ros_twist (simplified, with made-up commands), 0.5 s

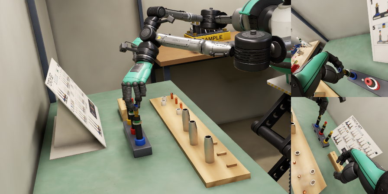R 531 -288 182, 0 0 -100, 85 52 0, 29, tips 15 25 124, 23 69 126, 6 69 125, -10 40 66, -21 39 59. L 648 90 147, 3 4 -100, -70 -71 -5, 7, tips 15 -35 124, 23 -56 125, 7 -58 125, -10 -43 56, -22 -42 51. Base. Camera 774 1106 519, -15 -93 -32, -97 20 -12

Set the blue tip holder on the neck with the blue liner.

right_twist: {linear: {x: 0.000, y: 0.000, z: 0.000}, angular: {x: 0.00, y: 0.00, z: 0.00}}
right_gripper: {position: 0.029}
right_thumb: {thumb_x: 0.000, thumb_y: 0.000, thumb_z: 0.000}
right_index: {index_x: 0.000, index_y: 0.000, index_z: 0.000}
right_middle: {middle_x: 0.000, middle_y: 0.000, middle_z: 0.000}
right_ring: {ring_x: 0.000, ring_y: 0.000, ring_z: 0.000}
right_little: {little_x: 0.000, little_y: 0.000, little_z: 0.000}
left_twist: {linear: {x: -0.003, y: -0.001, z: -0.006}, angular: {x: 0.00, y: 0.00, z: 0.00}}
left_gripper: {position: 0.000}
left_thumb: {thumb_x: 0.000, thumb_y: 0.000, thumb_z: 0.000}
left_index: {index_x: 0.000, index_y: 0.000, index_z: 0.000}
left_middle: {middle_x: 0.000, middle_y: 0.000, middle_z: 0.000}
left_ring: {ring_x: 0.000, ring_y: 0.000, ring_z: 0.000}
left_little: {little_x: 0.000, little_y: 0.000, little_z: 0.000}
cmd_vel: {linear: {x: 0.000, y: 0.000}, angular: {z: 0.000}}
